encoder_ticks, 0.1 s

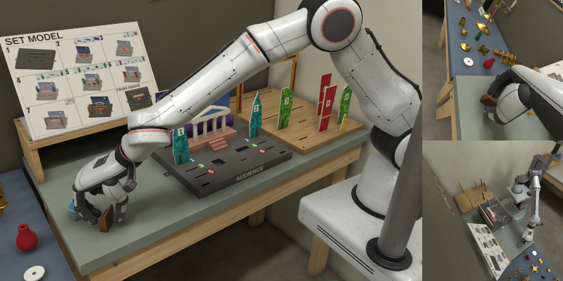R joints -66 34 93 -47 25 38, 389 634 837, 11 -8 -99, 60 80 1, 35, tips 21 38 176, 33 95 178, 9 95 178, -14 57 94, -31 56 85. Torso joints 456. Base. Camera -344 761 1436, 76 -44 -48, -50 -86 1
1296,2439,3105,1510,2336,2483,35,21,38,176,33,95,178,9,95,178,-14,57,94,-31,56,85,456,0,0,2048

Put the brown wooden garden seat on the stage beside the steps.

1296,2439,3104,1510,2336,2483,27,21,42,176,33,91,178,9,90,178,-14,57,93,-30,56,85,456,0,0,2048
